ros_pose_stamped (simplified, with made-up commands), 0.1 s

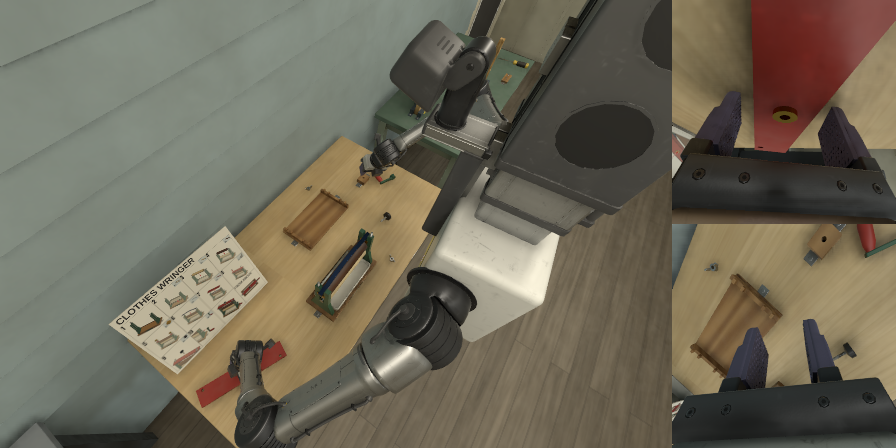R 416 -384 230, 39 -16 -91, -69 -70 -18, 38. L 425 451 22, 16 31 -94, -89 46 0, 78. Base. Camera 120 449 1203, 24 -48 -85, -86 -51 4
right_pose: {position: {x: 0.4156, y: -0.3835, z: 0.2296}, orientation: {x: -0.897, y: 0.386, z: -0.217, w: 0.005}}
right_gripper: {position: 0.0377}
left_pose: {position: {x: 0.4247, y: 0.4514, z: 0.0222}, orientation: {x: -0.512, y: 0.841, z: 0.091, w: 0.150}}
left_gripper: {position: 0.0778}
base: {forward: 0.0000, left: 0.0000, turn_left: 0.000}

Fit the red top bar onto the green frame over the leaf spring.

right_pose: {position: {x: 0.4158, y: -0.3835, z: 0.2299}, orientation: {x: -0.897, y: 0.386, z: -0.217, w: 0.005}}
left_pose: {position: {x: 0.4252, y: 0.4523, z: 0.0192}, orientation: {x: -0.512, y: 0.841, z: 0.090, w: 0.151}}
left_gripper: {position: 0.0378}
base: {forward: 0.0001, left: 0.0000, turn_left: 0.000}
